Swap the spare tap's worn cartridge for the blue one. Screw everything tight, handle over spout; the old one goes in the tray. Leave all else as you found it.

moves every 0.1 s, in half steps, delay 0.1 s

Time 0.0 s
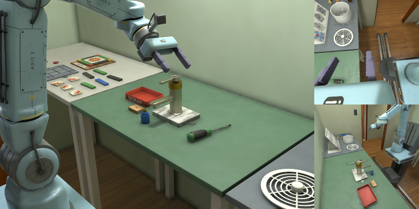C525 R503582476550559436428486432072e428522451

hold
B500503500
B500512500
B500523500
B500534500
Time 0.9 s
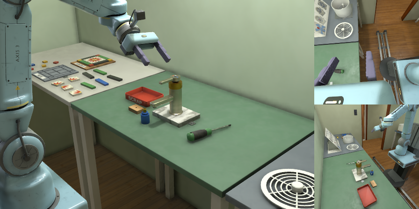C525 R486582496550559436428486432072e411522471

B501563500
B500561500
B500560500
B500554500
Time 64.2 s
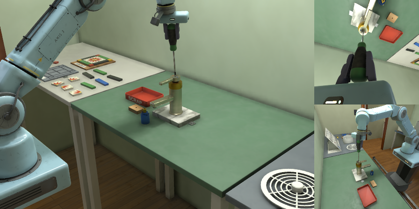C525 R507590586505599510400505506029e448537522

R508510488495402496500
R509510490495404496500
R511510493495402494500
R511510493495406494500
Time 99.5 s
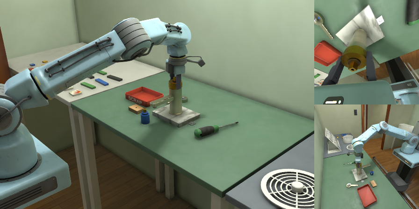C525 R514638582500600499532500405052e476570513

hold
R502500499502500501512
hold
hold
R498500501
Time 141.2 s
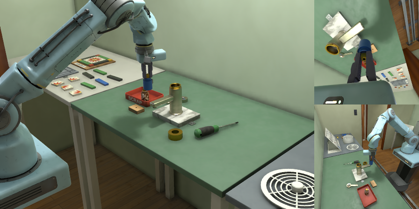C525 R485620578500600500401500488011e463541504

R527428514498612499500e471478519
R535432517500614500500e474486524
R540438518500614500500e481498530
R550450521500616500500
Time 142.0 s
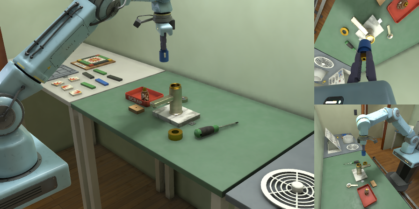C525 R506600586500600500516500599011e458546520

R540560518500604500500e520558531
R528574512500584500500
R519578506500562500500
R512564503500536500500
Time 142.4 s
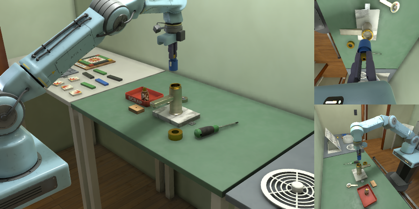C525 R512613589500600500569500573011e462557526

R503542503500516500500
R500520500
R500508500
hold
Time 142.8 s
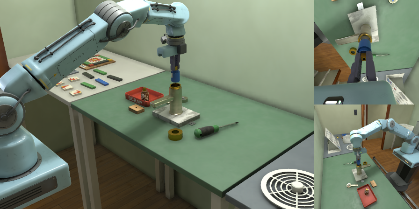C525 R513621590500600500577500564011e463559526

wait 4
R500500500
R500504500
R500510500
R500512500501500502500
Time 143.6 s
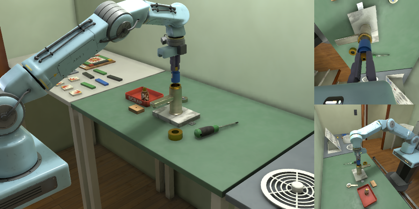C525 R513622590500600500577500564011e463560526

R500514500
R500516500
R498514499
R500512500
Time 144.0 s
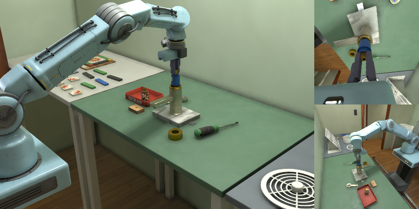C525 R513626590499600500577501564011e464561526

R500510500
R500508500
hold
hold
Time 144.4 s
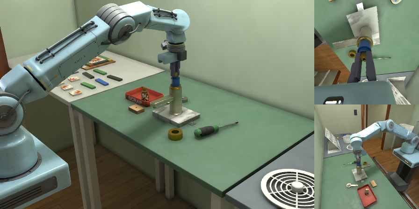C525 R513628590499600500577501564011e465562526

R500502500
R500506500
R500512500
R500514500
R500522500
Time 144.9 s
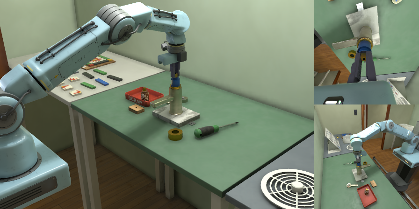C525 R513628590499600501577501564011e465562526

R500530500
R500530500
R500534500
R500534500
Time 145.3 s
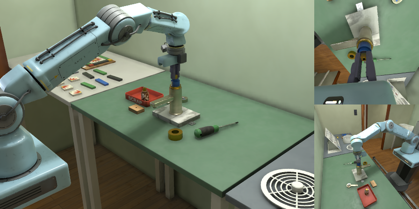C525 R513630590499600501577500564011e465563526

R500530500
hold
hold
hold
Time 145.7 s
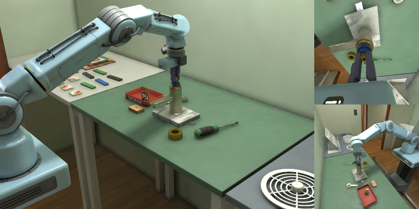C525 R513632590499600501577500564011e465563527

R500514500499500502523
R502508501
R503502503
R505500504
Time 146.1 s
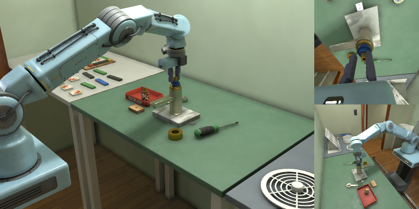C525 R513632590498600500577501564035e465564527

R503498503
hold
hold
hold
R500494500
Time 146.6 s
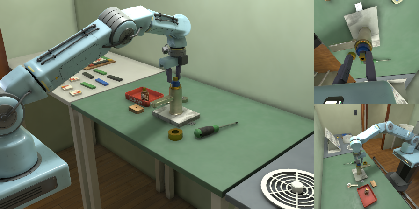C525 R514632590498600500577501564034e465565527

R500484500500498500528
R499464496501492498500
R496446484501482498500
R491444460500466500500e501446454
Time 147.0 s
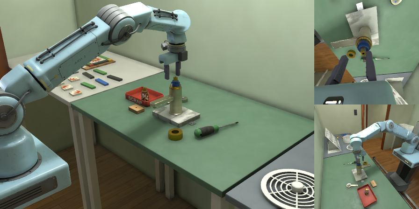C525 R513625589499600501572500569060e464560525

R488456436500450500500
R483490418500440500500
R479524408501434498500
R481556411501432498500
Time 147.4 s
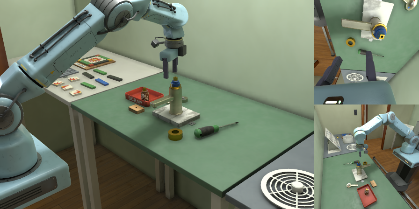C525 R510622572500600500536500593062e465545508

R483576418500430500500e526494433
R485598431498428499500e535518446
R489608445500430500500e538534463
R491608462500432500500e539548480
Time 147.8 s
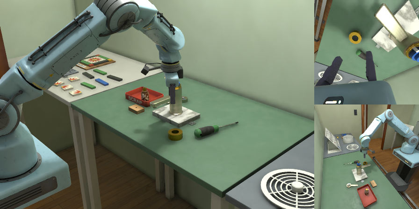C525 R506642556500600500483500598062e472548496

R495604474500436500500e536554490
R498582485501452498500e528548498
R498554493499470498500e516532503
R499524498498484499500
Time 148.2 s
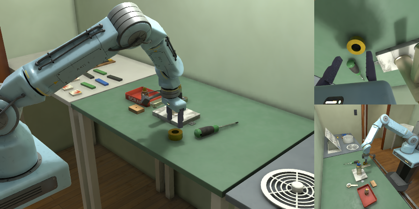C525 R505660552500600500448500585062e478558495

R500506500500496500500
hold
hold
hold
R500506500
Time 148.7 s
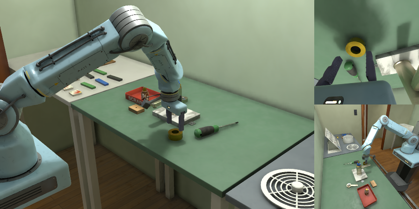C525 R505661552500600500446500584062e478558495

R500516500
R502528501
R502536501
R502538499
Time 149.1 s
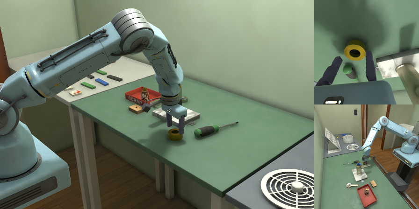C525 R505666552500600500446500584062e480562496

R501532496
R503522497
R501512498
hold
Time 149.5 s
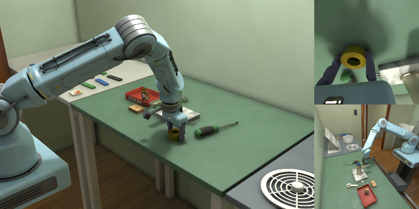C525 R506672552500600500446500584062e481565497

R500500500
R500500500500500500460
R500500500500500500460
R500500500500500500460
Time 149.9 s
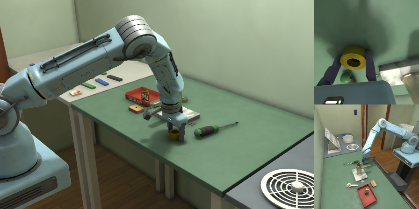C525 R506672552500600500446500584053e481565497

R500500500500500500460
R500500500500500500490
R500500500500500500490
R500500500498500499490
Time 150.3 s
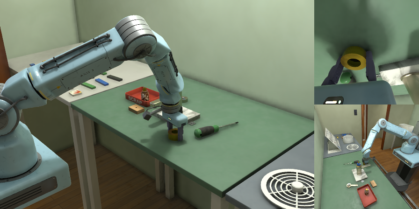C525 R506672552500600500446500584052e481565497

hold
hold
hold
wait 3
R500492500
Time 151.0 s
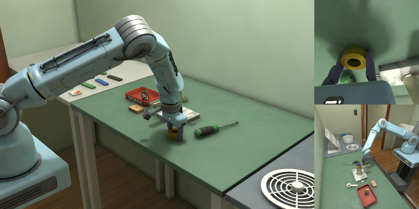C525 R506672552500600499446501584052e481565498

R500482500500498500500
R500462500500484500500
R501442502500466500500e497474476
R502424507500444500500e497474468
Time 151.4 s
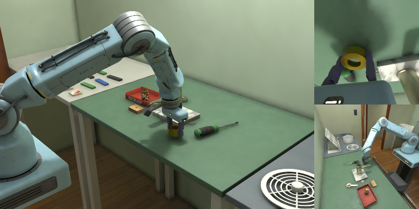C525 R506664552501600499436501577052e480561495

R502418509499424502500
R503422511500416500500
R504426516502412501500
R503434518500414500500
